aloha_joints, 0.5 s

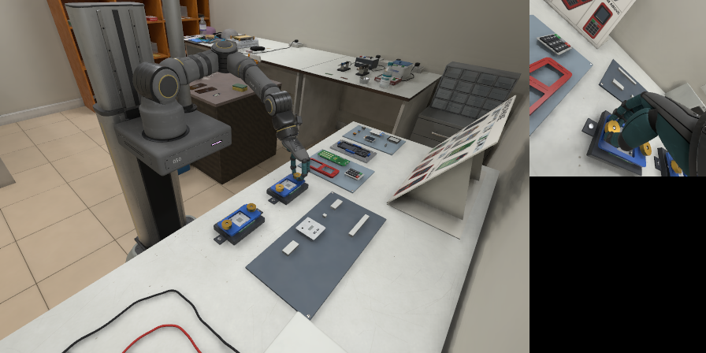R joints -96 81 -81 115 88 41 -5, 471 183 841, 0 0 -100, 97 -25 0, 16, tips 12 24 104, 20 52 105, 4 53 106. Torso joints 535. Base. Camera 830 -397 1315, -52 62 -59, 74 67 4
[-1.673, 1.407, -1.405, 2.014, 1.543, 0.709, -0.092, 0.20, 0.012, 0.024, 0.104, 0.020, 0.052, 0.105, 0.004, 0.053, 0.106, 0.535, 0.000, 0.000, 0.000]

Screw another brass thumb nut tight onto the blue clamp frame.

[-1.675, 1.409, -1.406, 2.012, 1.537, 0.712, -0.080, 0.28, 0.012, 0.020, 0.104, 0.021, 0.056, 0.105, 0.004, 0.057, 0.106, 0.535, 0.000, 0.000, 0.000]
